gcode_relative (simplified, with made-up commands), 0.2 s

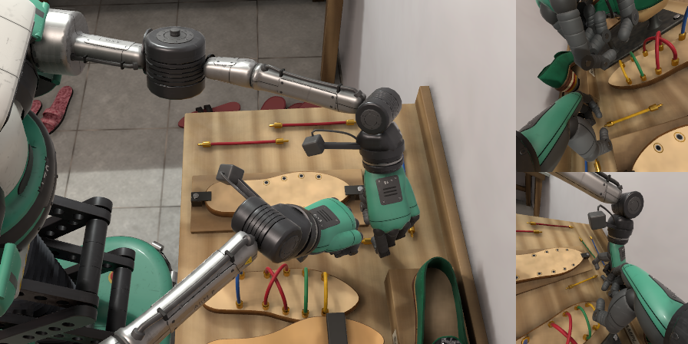R 575 -129 994, 0 -1 -100, 80 60 -1, 7, tips 18 31 106, 18 63 108, 6 43 74, -10 40 66, -21 39 60. L 668 -67 909, -1 6 -100, -22 97 6, 10, tips 18 -29 106, 18 -65 108, 6 -43 74, -10 -40 66, -21 -39 59. Base. Camera 511 -521 1813, -3 54 -84, 100 0 -3

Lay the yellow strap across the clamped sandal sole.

T1 G91 G1 X0.0 Y0.0 Z0.0 A0.0 B0.0 C0.0 S7.0
T2 G91 G1 X0.3 Y-2.4 Z-7.3 A0.1 B-0.3 C-0.3 S10.3
